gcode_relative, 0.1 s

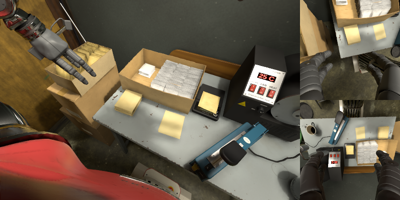R 469 -50 504, 0 0 -100, 0 100 0, 126, tips 18 -74 147, 18 74 147, -18 74 147, -18 -74 147. L 299 418 271, 23 -22 -95, -20 -96 18, 96, tips 18 57 147, 18 -55 147, -18 -55 147, -18 55 147. Camera 104 35 571, 54 29 -79, 47 -88 0

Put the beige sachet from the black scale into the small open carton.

T1 G91 G1 X0.1 Y-6.3 Z4.3
T2 G91 G1 X2.6 Y-2.2 Z-10.4 A-2.1 B-2.8 C-2.0 S80.3
T2 M100 (thumb) 0.0 -2.7 0.0
T2 M100 (index) 0.0 3.3 0.0
T2 M100 (middle) 0.0 3.3 0.0
T2 M100 (ring) 0.0 -3.5 0.0
